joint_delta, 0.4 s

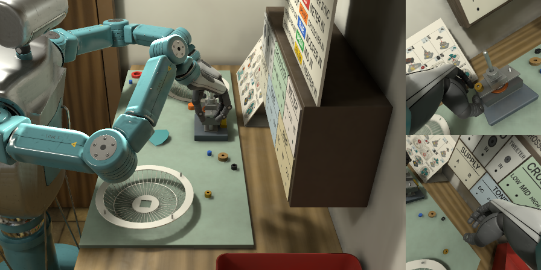R joints 102 24 -58 93 60 -97 45, 602 -92 1046, 0 0 -100, 97 23 0, 24, tips 15 28 124, 24 66 125, 6 66 126. L joints 88 60 -70 102 67 -62 50, 610 268 899, 0 -24 -97, -100 -2 0, 11, tips 18 -28 106, 18 -66 108, 6 -43 74. Torso joints 191. Base. Camera 572 -1144 1671, 1 84 -54, 100 -1 1

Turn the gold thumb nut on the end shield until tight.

R501500500502500499501501t500500500i500500500m500500500 L499474500542462471565501t500500500i500500500m500500500 B500500500
